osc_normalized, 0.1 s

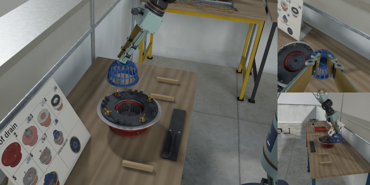R 850 4 258, 46 21 -87, 44 -90 2, 26. Base. Camera 517 1266 931, 16 -82 -55, -97 -23 5

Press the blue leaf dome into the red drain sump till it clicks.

[-0.076, 0.162, 0.003, -0.010, 0.003, 0.046, 0.80, 0.000, 0.000, 0.000]
